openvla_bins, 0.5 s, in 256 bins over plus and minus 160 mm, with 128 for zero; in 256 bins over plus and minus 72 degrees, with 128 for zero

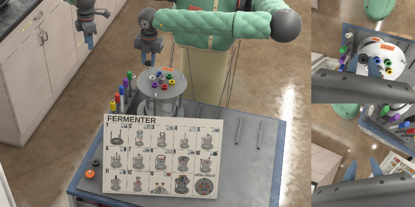R -280 -253 1749, -2 73 68, 41 63 -66, 39. L -30 -172 1745, -3 73 68, 96 21 -19, 27. Base. Camera 1304, 2 -73 -68

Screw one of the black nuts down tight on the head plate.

128 128 128 128 128 128 90 128 130 131 128 128 128 0 128 128 128
